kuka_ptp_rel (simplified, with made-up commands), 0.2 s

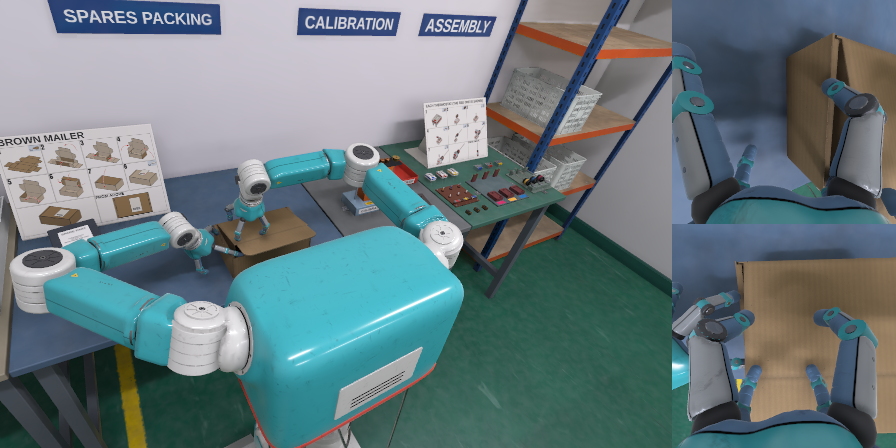R joints 101 21 -77 87 -99 86 42, 478 35 928, 30 0 -95, -68 -70 -21, 84, tips 0 -49 123, 49 0 123, 0 49 123, -50 0 123. L joints 76 61 -80 113 -109 45 35, 499 137 840, 35 -45 -82, 66 -50 56, 104, tips 0 58 123, 96 0 108, 0 -59 123, -98 0 107. Torso joints 359. Base. Camera -344 338 1663, 62 -47 -63, -51 -85 14

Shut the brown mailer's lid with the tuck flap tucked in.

R: GRIP(84.3)
L: PTP_REL {A1 -0.01, A2 0.04, A3 0.01, A4 0.06, A5 -0.03, A6 0.00, A7 0.03}
L: GRIP(89.5)
L: SET_ring({ring_x 0.0, ring_y 0.0, ring_z -2.0})
